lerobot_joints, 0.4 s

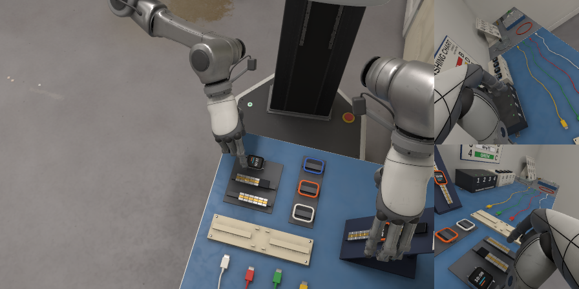R joints 1 49 -42 140 6 -60 65, 450 -165 96, 11 36 -93, 98 12 16, 56, tips 10 1 134, 16 99 137, 7 47 80, -11 44 71. L joints 63 20 -27 104 28 -116 50, 691 79 371, 0 0 -100, -100 0 0, 104, tips 9 10 133, 25 -112 135, 6 -113 135, -11 -113 131. Torso joints 752. Camera 1021 -121 1155, -47 -9 -88, -17 99 -1
{"right_j1.pos": 1.5, "right_j2.pos": 48.8, "right_j3.pos": -42.1, "right_j4.pos": 140.2, "right_j5.pos": 6.3, "right_j6.pos": -60.3, "right_j7.pos": 65.1, "right_grip.pos": 54, "right_thumb_x.pos": 10.5, "right_thumb_y.pos": 1.0, "right_thumb_z.pos": 133.9, "right_index_x.pos": 16.5, "right_index_y.pos": 99.3, "right_index_z.pos": 136.9, "right_middle_x.pos": 6.6, "right_middle_y.pos": 46.7, "right_middle_z.pos": 80.0, "right_ring_x.pos": -10.8, "right_ring_y.pos": 43.6, "right_ring_z.pos": 71.4, "left_j1.pos": 62.5, "left_j2.pos": 19.8, "left_j3.pos": -27.5, "left_j4.pos": 104.0, "left_j5.pos": 28.4, "left_j6.pos": -115.7, "left_j7.pos": 50.3, "left_grip.pos": 100, "left_thumb_x.pos": 8.8, "left_thumb_y.pos": 9.9, "left_thumb_z.pos": 133.1, "left_index_x.pos": 24.9, "left_index_y.pos": -112.5, "left_index_z.pos": 134.8, "left_middle_x.pos": 6.5, "left_middle_y.pos": -112.6, "left_middle_z.pos": 135.3, "left_ring_x.pos": -11.4, "left_ring_y.pos": -113.2, "left_ring_z.pos": 131.3, "t1.pos": 752.3}

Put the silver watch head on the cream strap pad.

{"right_j1.pos": 1.4, "right_j2.pos": 37.9, "right_j3.pos": -45.2, "right_j4.pos": 138.1, "right_j5.pos": 1.2, "right_j6.pos": -74.8, "right_j7.pos": 73.5, "right_grip.pos": 35, "right_thumb_x.pos": 13.5, "right_thumb_y.pos": 17.0, "right_thumb_z.pos": 133.9, "right_index_x.pos": 16.6, "right_index_y.pos": 89.1, "right_index_z.pos": 135.2, "right_middle_x.pos": 6.3, "right_middle_y.pos": 46.5, "right_middle_z.pos": 80.0, "right_ring_x.pos": -10.8, "right_ring_y.pos": 43.6, "right_ring_z.pos": 71.3, "left_j1.pos": 62.6, "left_j2.pos": 19.8, "left_j3.pos": -27.5, "left_j4.pos": 104.0, "left_j5.pos": 28.4, "left_j6.pos": -115.7, "left_j7.pos": 50.3, "left_grip.pos": 100, "left_thumb_x.pos": 8.8, "left_thumb_y.pos": 9.9, "left_thumb_z.pos": 133.1, "left_index_x.pos": 24.9, "left_index_y.pos": -112.5, "left_index_z.pos": 134.8, "left_middle_x.pos": 6.5, "left_middle_y.pos": -112.6, "left_middle_z.pos": 135.3, "left_ring_x.pos": -11.4, "left_ring_y.pos": -113.2, "left_ring_z.pos": 131.3, "t1.pos": 752.3}
